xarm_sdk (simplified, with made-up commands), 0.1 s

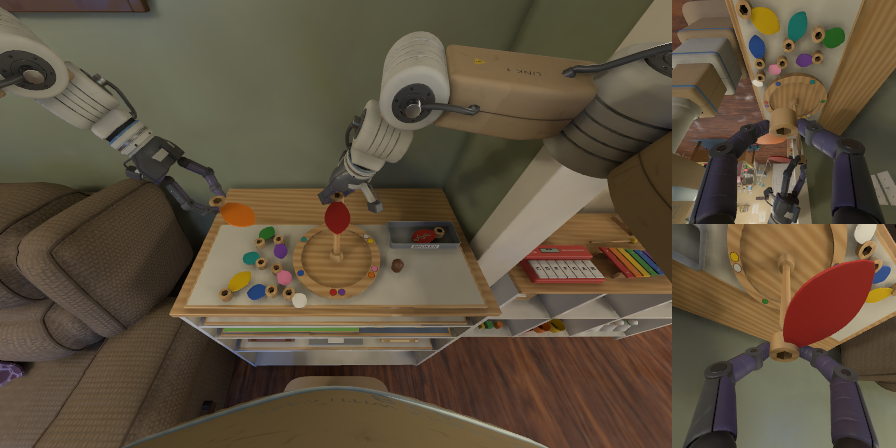R 490 -1 281, 42 26 -87, -52 85 0, 25, tips 0 -21 146, 0 21 146. L 445 257 306, 0 -50 -87, 100 0 0, 25, tips 0 21 145, 0 -21 146. Base. Head 0 49. Camera 95 2 634, 66 0 -75, 0 -100 0
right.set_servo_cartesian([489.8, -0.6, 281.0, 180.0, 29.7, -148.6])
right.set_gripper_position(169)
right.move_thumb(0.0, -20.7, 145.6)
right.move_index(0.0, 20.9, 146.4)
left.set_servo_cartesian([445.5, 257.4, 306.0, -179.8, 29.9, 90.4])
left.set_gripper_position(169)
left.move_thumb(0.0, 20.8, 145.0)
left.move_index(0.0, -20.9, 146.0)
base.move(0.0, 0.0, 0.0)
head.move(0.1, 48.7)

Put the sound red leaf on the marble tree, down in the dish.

right.set_servo_cartesian([489.7, -0.3, 258.2, 179.8, 29.3, -148.7])
right.set_gripper_position(68)
right.move_thumb(0.0, -4.4, 139.7)
right.move_index(0.0, -3.2, 137.2)
left.set_servo_cartesian([445.5, 257.5, 306.0, -179.8, 29.9, 90.4])
left.set_gripper_position(68)
left.move_thumb(0.0, 6.3, 140.0)
left.move_index(0.0, 1.3, 137.7)
base.move(0.0, -0.1, 0.0)
head.move(0.1, 48.6)
